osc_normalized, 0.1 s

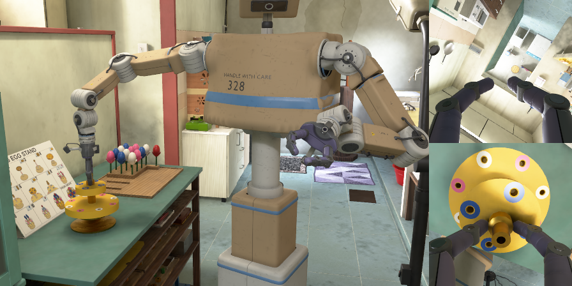R 249 -610 184, -2 -1 -100, -71 -70 2, 28, tips 0 -22 146, 0 22 147. L 517 327 467, 99 4 -14, -10 85 -52, 16, tips 0 16 146, 0 -16 147. Base. Camera 1327 635 691, -82 -52 -23, -54 84 -1

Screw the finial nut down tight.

[0.001, 0.001, 0.003, 0.001, 0.000, -0.043, 0.80, 0.000, 0.024, -0.016, 0.000, -0.049, -0.029, 0.000, 0.000, 0.000, 0.000, 0.000, 0.000, 0.75, 0.000, 0.000, 0.000, 0.000, 0.000, 0.000, 0.000, 0.000, 0.000]
